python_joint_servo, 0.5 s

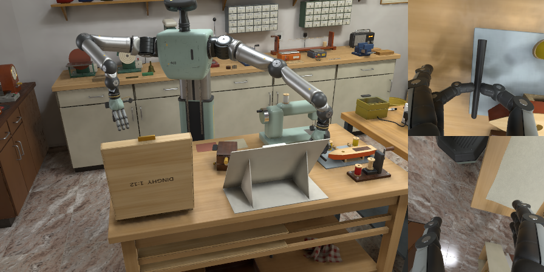R joints 114 59 -128 124 -68 0 106, 423 -301 951, 1 1 -100, 70 71 1, 126, tips 0 -75 145, 23 74 147, 0 74 147, -23 74 147. L joints 65 66 -108 27 -59 34 -3, 364 770 808, 2 -5 -100, -44 90 -6, 7, tips 0 15 129, 23 -83 143, 0 -10 131, -23 -91 139. Torso joints 785. Base. Camera 2063 609 1675, -88 -23 -41, -23 97 -4
right.servo_j([1.983, 1.023, -2.234, 2.161, -1.186, 0.007, 1.852])
right.gripper.move(0.126)
right.move_thumb(0.000, -0.075, 0.145)
right.move_index(0.023, 0.074, 0.147)
right.move_middle(0.000, 0.074, 0.147)
right.move_ring(-0.023, 0.074, 0.147)
left.servo_j([1.126, 1.157, -1.890, 0.466, -1.026, 0.593, -0.055])
left.gripper.move(0.007)
left.move_thumb(0.000, 0.015, 0.129)
left.move_index(0.023, -0.083, 0.143)
left.move_middle(0.000, -0.010, 0.131)
left.move_ring(-0.023, -0.091, 0.139)
torso.move(0.785)
base.move(0.000, 0.000, 0.000)

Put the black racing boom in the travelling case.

right.servo_j([1.983, 1.025, -2.234, 2.162, -1.186, 0.006, 1.851])
left.servo_j([1.255, 1.265, -1.834, 0.619, -1.147, 0.447, -0.095])
left.gripper.move(0.000)
left.move_thumb(0.000, 0.012, 0.127)
left.move_middle(0.000, -0.005, 0.128)
